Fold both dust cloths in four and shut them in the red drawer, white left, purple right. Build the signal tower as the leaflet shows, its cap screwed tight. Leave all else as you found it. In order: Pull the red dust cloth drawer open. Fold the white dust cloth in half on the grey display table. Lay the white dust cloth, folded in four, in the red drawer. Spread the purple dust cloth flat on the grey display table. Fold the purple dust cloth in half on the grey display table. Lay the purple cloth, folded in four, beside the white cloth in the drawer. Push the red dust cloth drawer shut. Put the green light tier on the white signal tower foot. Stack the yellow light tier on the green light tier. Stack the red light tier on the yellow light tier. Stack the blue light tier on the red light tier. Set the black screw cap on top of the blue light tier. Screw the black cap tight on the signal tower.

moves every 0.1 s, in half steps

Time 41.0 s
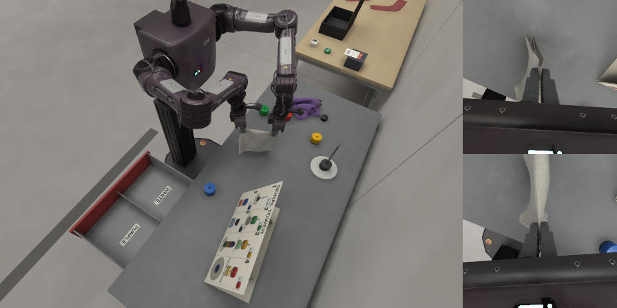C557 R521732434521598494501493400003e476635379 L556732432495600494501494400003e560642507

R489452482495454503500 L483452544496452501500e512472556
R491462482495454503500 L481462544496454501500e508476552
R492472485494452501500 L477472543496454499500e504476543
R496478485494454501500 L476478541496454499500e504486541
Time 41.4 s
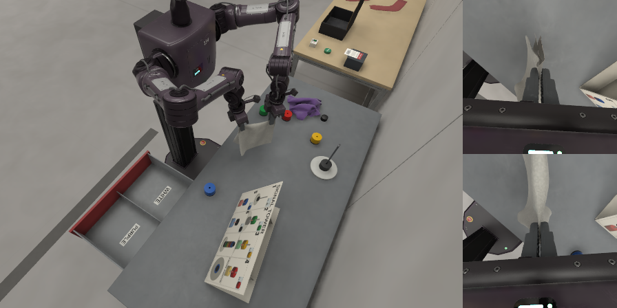C557 R520724430521598497537489408003e467629375 L552724441499599489536490407003e562635520

R496484485494458501500 L474484537496456499500e503492535
R500486488496462501500 L475486533496460499500e496480524
R502490490496464501500 L475488529498464500500e497482520
R501490492496466501500 L476490527498466500500e501496518
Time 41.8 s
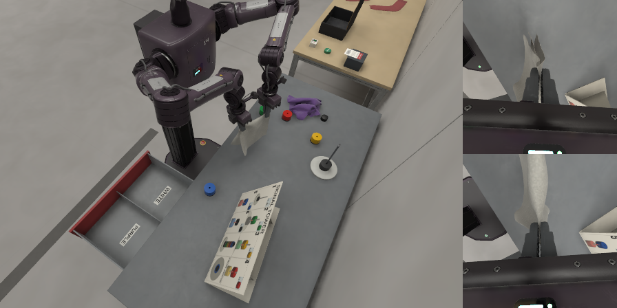C557 R520721427520598500563487423003e462627373 L547720448503599486563487423003e562632527

R503492492496466501500 L474492526496466499500e502502516
R505492493496468501500 L474494526496466499500e500498512
R503494494496470501500 L476494525498470500500e497488508
R501494496496474499500 L479494521498474500500e493480505
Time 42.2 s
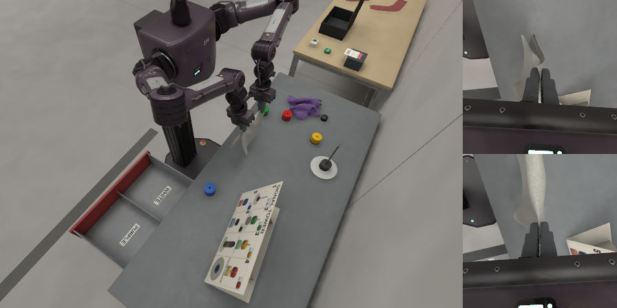C557 R521719425519598502580485442003e460626373 L542719454507599485580485442003e562631530

R500496498498484500500 L486496512e495484503
R498498500 L493498503500496500500
hold
hold
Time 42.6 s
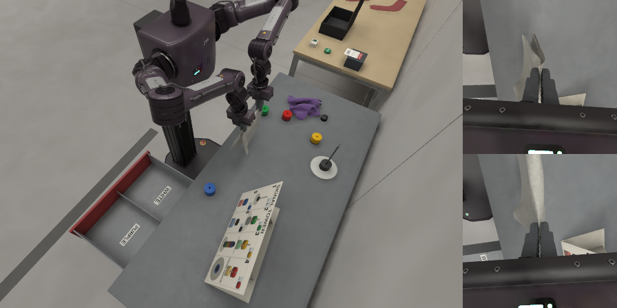C557 R521719425519598502584485448003e460626373 L540719455509599485584485447003e561628530

hold
hold
hold
L498498502
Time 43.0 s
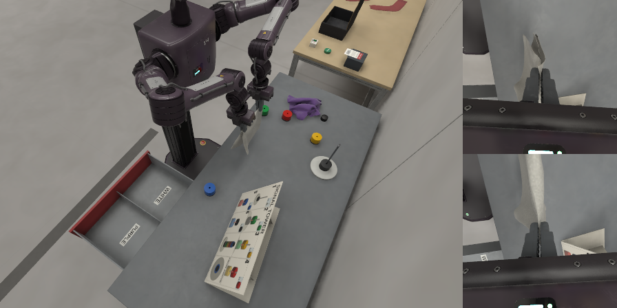C557 R521719425519598502584485448003e460626373 L540719455508599485584485447003e561628530

hold
hold
hold
hold
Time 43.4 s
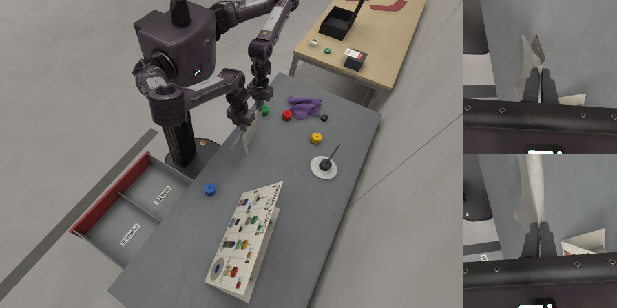C557 R521719425519598502584485448003e460626373 L540719455508599485584485447003e561628530

hold
hold
B498497500
B493491500
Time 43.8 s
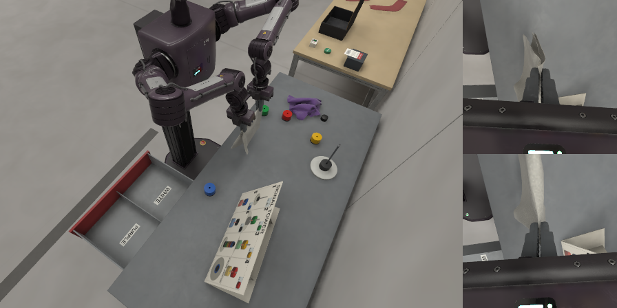C557 R521719425519598502584485448003e459626373 L540719455508599485584485447003e561628530

B488483500
B484477500
B480471500
B476465500
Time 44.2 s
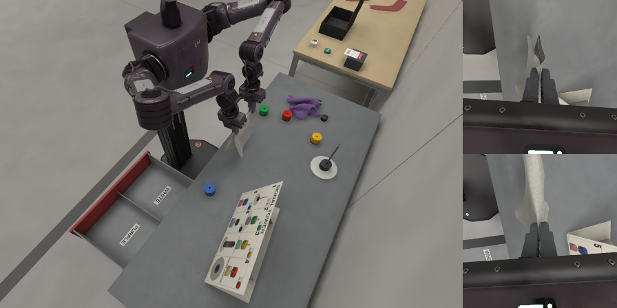C557 R510719420519598502584485448003e448626368 L529719451508599485584485447003e550628525

B472460500
B469456500
B466452500
B464449500
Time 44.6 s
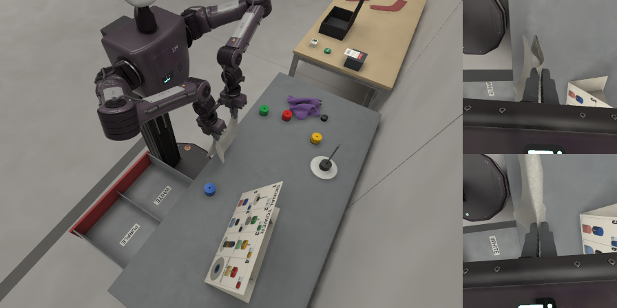C557 R488719411519598502584485448003e426626359 L507719442508599485584485447003e528628516

B462447500
B461445500
B460444500
B460444500
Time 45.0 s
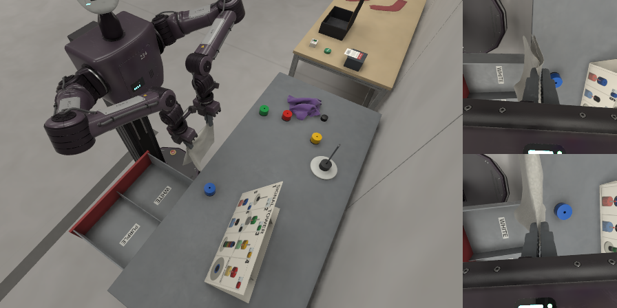C557 R460719399519598502584485448003e399626348 L479719430508599485584485447003e500628505

B461445500
B462446500
B464448500
B465451500
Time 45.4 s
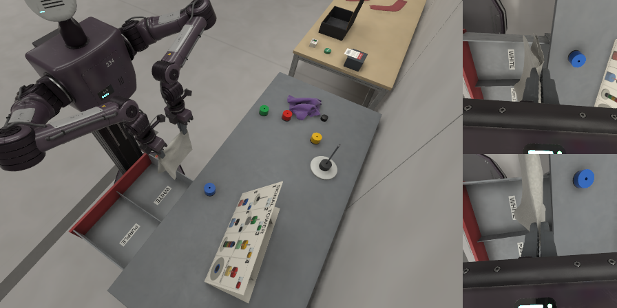C557 R432719388519598502584485448003e371626336 L451719418509599485584485447003e472628493

B468455500
B471459500
B475464500
B479470500
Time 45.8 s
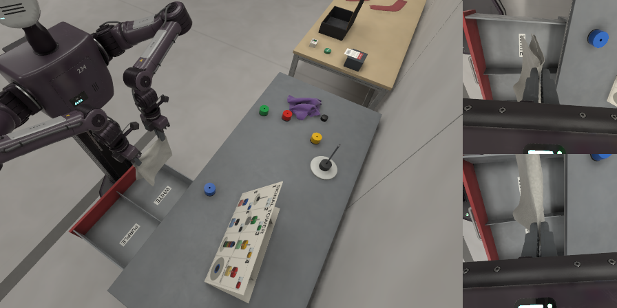C557 R411719379519598502584485448003e350626328 L430719409509599486584485447003e451628485

B483476500
B487481500
B491488500
B496495500
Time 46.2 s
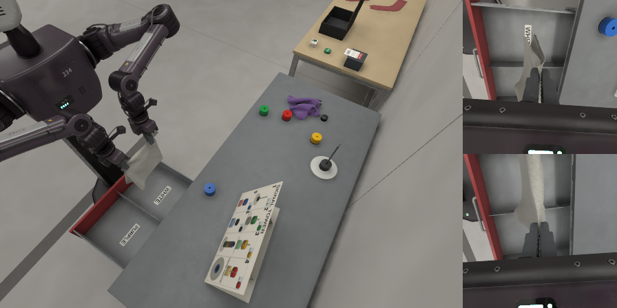C557 R401719375519598502584485448003e341626324 L420719405509599486584485447003e442628481

hold
hold
hold
hold
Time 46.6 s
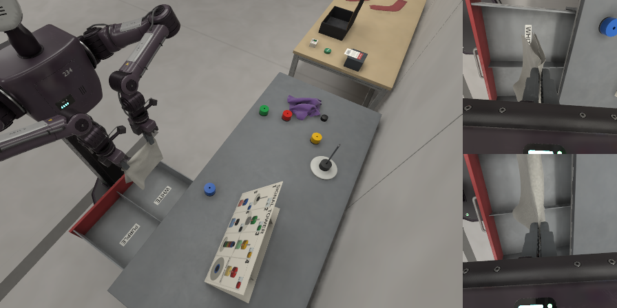C557 R402719375519598502584485448003e340626324 L421719406508599485584485447003e441628481

hold
hold
hold
hold
